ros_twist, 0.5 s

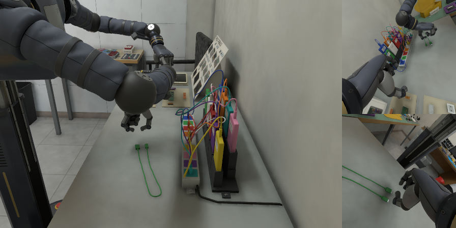R 342 -29 803, 0 0 -100, -99 -11 0, 10, tips 18 29 106, 18 65 108, 7 44 74, -10 40 66, -21 39 59. L 446 294 912, 0 -25 -97, -42 88 -22, 45, tips 15 -6 120, 15 -88 121, 6 -44 74, -10 -40 66, -22 -39 60. Base. Camera 382 -842 1265, 9 90 -44, 100 -9 1

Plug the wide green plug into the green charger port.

right_twist: {linear: {x: -0.004, y: 0.000, z: -0.014}, angular: {x: 0.00, y: 0.00, z: 0.00}}
right_gripper: {position: 0.010}
right_thumb: {thumb_x: 0.000, thumb_y: 0.000, thumb_z: 0.000}
right_index: {index_x: 0.000, index_y: 0.000, index_z: 0.000}
right_middle: {middle_x: 0.000, middle_y: 0.000, middle_z: 0.000}
right_ring: {ring_x: 0.000, ring_y: 0.000, ring_z: 0.000}
right_little: {little_x: 0.000, little_y: 0.000, little_z: 0.000}
left_twist: {linear: {x: 0.000, y: 0.000, z: 0.000}, angular: {x: 0.00, y: 0.00, z: 0.00}}
left_gripper: {position: 0.045}
left_thumb: {thumb_x: 0.000, thumb_y: 0.000, thumb_z: 0.000}
left_index: {index_x: 0.000, index_y: 0.000, index_z: 0.000}
left_middle: {middle_x: 0.000, middle_y: 0.000, middle_z: 0.000}
left_ring: {ring_x: 0.000, ring_y: 0.000, ring_z: 0.000}
left_little: {little_x: 0.000, little_y: 0.000, little_z: 0.000}
cmd_vel: {linear: {x: 0.000, y: 0.000}, angular: {z: 0.000}}
